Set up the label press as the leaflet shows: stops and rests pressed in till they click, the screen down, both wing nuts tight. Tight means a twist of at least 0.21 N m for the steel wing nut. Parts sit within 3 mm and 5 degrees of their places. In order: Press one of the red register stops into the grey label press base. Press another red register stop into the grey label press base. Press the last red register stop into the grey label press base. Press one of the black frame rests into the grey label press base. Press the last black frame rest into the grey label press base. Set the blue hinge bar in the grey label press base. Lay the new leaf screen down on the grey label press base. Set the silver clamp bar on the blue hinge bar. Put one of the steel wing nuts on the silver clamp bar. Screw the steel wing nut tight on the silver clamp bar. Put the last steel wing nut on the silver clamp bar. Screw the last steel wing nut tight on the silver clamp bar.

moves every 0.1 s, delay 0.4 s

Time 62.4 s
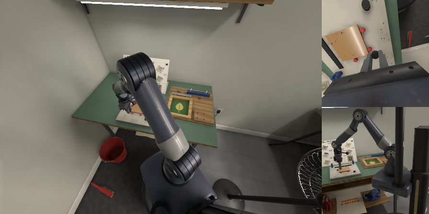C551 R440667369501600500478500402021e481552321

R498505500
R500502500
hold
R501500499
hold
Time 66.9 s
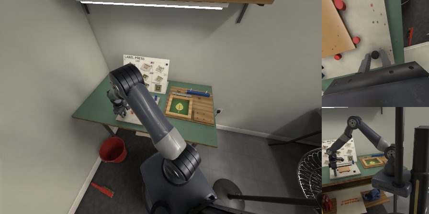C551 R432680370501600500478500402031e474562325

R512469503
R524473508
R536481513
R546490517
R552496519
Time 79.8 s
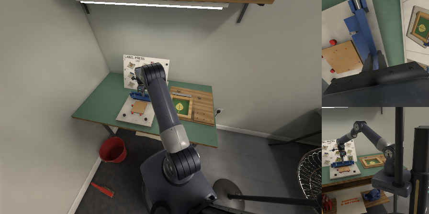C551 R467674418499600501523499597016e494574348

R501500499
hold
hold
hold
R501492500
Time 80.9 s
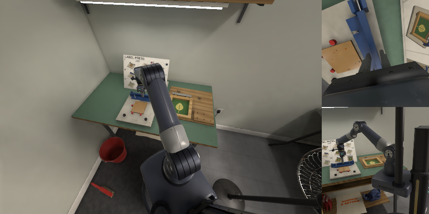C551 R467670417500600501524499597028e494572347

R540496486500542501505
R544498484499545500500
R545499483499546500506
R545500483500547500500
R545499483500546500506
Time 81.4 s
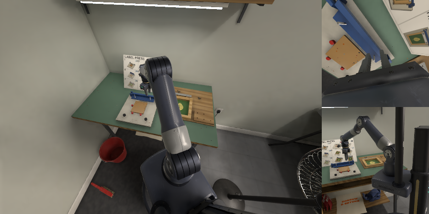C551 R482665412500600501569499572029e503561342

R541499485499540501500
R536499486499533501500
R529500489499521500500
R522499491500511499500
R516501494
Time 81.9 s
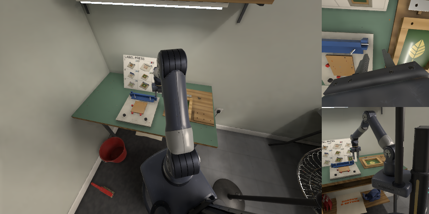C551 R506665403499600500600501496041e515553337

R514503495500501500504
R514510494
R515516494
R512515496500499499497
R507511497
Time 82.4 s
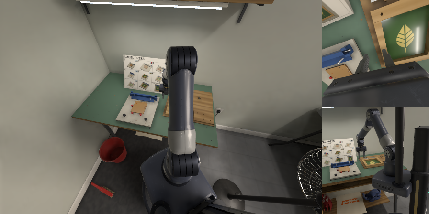C551 R517665399500600500597500475041e520550335

R504506498500500500500
R502503498
hold
hold
hold
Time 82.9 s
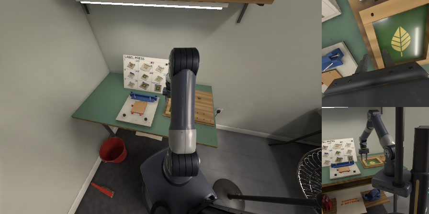C551 R522672397500600500597500476042e522553338

hold
R501505501
R501512501
R501516501
R500516500
R500513500
R500510499
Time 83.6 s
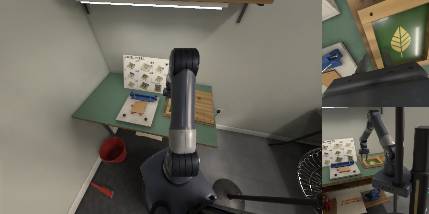C551 R523674397500600500597500475042e523554339

hold
hold
hold
R501500499500501500460
R501500499500501500460
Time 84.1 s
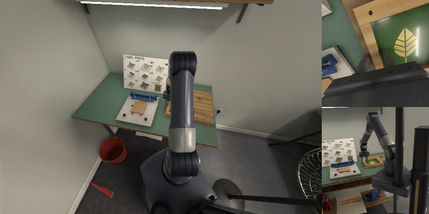C551 R523681397500600500597500475042e522558343

R500500499500500500463
hold
R500499500
hold
hold
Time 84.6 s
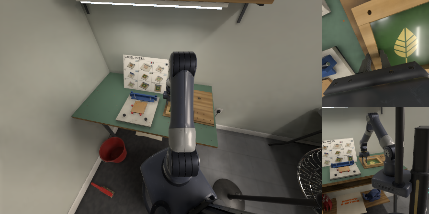C551 R523682397500600500597500475024e523558343

R500499499
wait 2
R500492499
R500484499
R499473499
R495465499
R488463499
R480466498
R467476497
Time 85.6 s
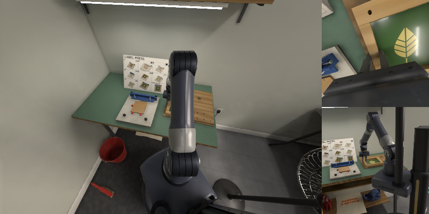C551 R522677397499600500597501475024e523554339

R456487496500499500500
R448494496
R447498496
R448500496500499500500
R447499496
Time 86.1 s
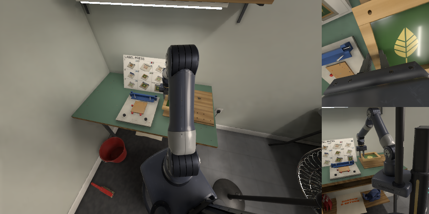C551 R511661397500600500597500475024e516548332

R447498496
R448499495499499500500
R448499495
R447499496
R447499496
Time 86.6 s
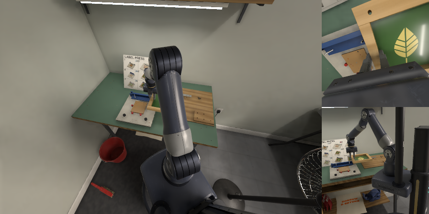C551 R481661395500600500597500476024e502551331

R450500496
R457502496
R467504497500499500500
R479504498
R488504499
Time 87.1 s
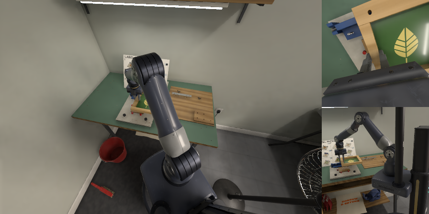C551 R452661394500600499597500477024e487558332

R496502499
R499501499
R500499499
R501499499500500499500
R501498500
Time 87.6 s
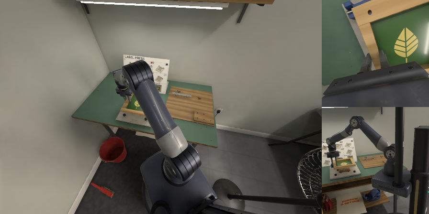C551 R438664393500600499597500478024e481563333

hold
hold
hold
hold
hold
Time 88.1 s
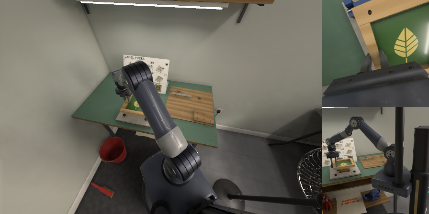C551 R438664393500600499597500477024e481563333

hold
R501501500
R500503500500500499500
R500505500
R501505499
R501505499
R501505500
R501508500
R501510500
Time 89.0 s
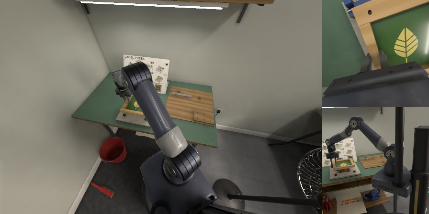C551 R438666393501600499597499478024e480565334

R501512499
R501512499
R501510499
R501507499
R501505500
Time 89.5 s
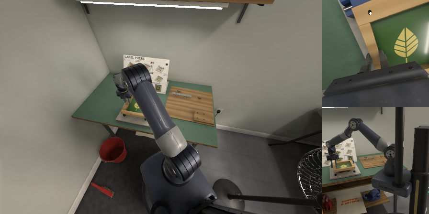C551 R438671393501600499597499477024e479567335

R501503500500500500515
R501500500500500500512
R501500499
hold
hold
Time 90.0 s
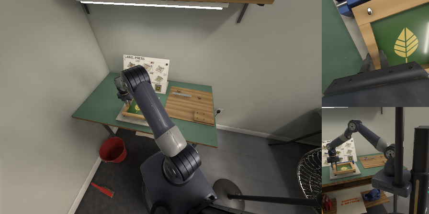C551 R438676393501600499597499477025e478569336

hold
R501492499
R502485500
R504479501
R509478502500498500500
R520481505500492500500
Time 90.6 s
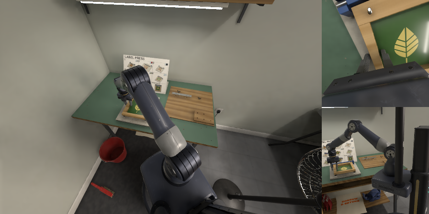C551 R438676393501600499597499477036e478569336

R531486508500487500500
R542492512500482500500
R549496514500478501500
R553499515500476500500
R553499515500476500500
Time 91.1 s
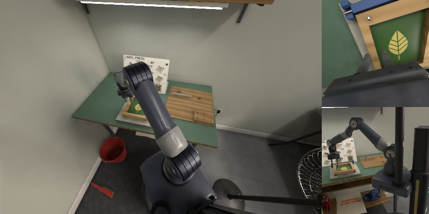C551 R444666395501600499599499485036e484562335

R552499514500476500500
R553499515500476500500
R553499515500475500500
R552499514501475500504
R552499514501476500500
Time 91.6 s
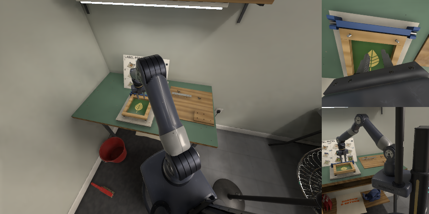C551 R470665403500600499596500527036e498558338

R552500515500477499500
R553500515500476499500
R553499515501476500500
R551499515501476500500
R552499514500476500500
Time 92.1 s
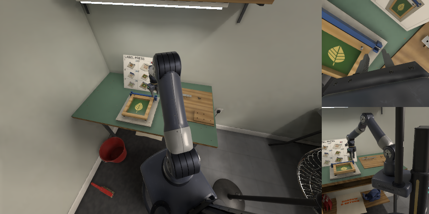C551 R498664410500600499575501567040e512558342

R552499514500478499500
R552499515501482499500
R548502514501489500500
R543506512
R533514509500499500500
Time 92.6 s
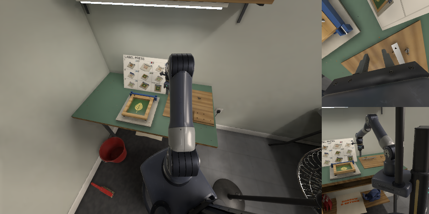C551 R527665418500600499538501592040e526563346

R523520506
R514518503
R507512501501500499500
R503506500
hold
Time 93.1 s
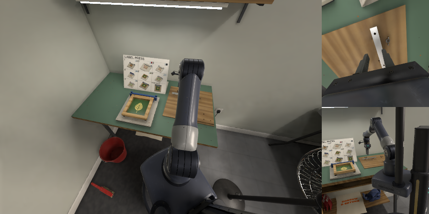C551 R549669425500600499525501597040e537572352

R500500499
hold
hold
hold
hold
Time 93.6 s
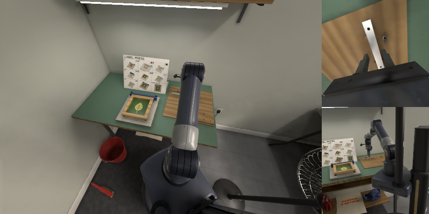C551 R552674425500600500525500597040e538574353

hold
R499499499
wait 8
R501506500
R502513500
R502515500
R501512500500501500500
R500507499
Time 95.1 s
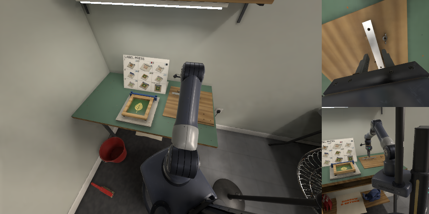C551 R552674425500600500525500597040e538575353

hold
hold
R500499499500500500460
hold
hold
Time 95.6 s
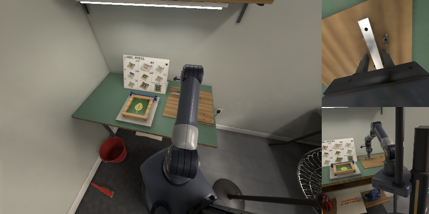C551 R553681426500600500526500597040e538578355

hold
hold
hold
hold
hold
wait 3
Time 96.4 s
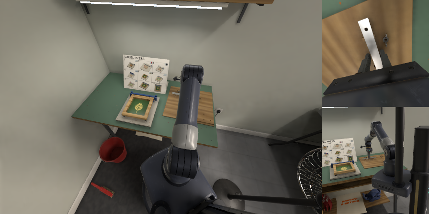C551 R553681426500600500526500597024e538578355

hold
R500491499
R499482499
R497471498
R495464497
R490464495
R485471493
R485483493500499500500
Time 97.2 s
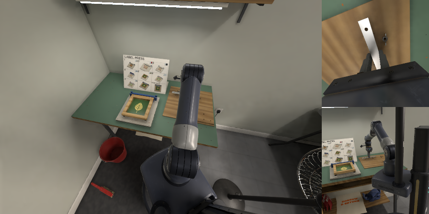C551 R552676425500600500526500597023e538574353

R487493494
R485499494
R479498494
R467499492
R457499491
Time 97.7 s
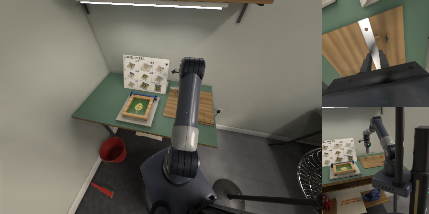C551 R546662423501600500525500597023e534565348

R450499491
R448499490
R448499491500499500500
R448498492
R448499491
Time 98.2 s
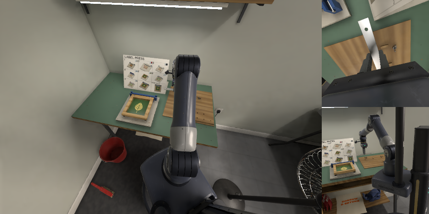C551 R529662420501600500525500597023e524561346

R448500491500499501500
R448499491
R448499491
R449499492
R451500493
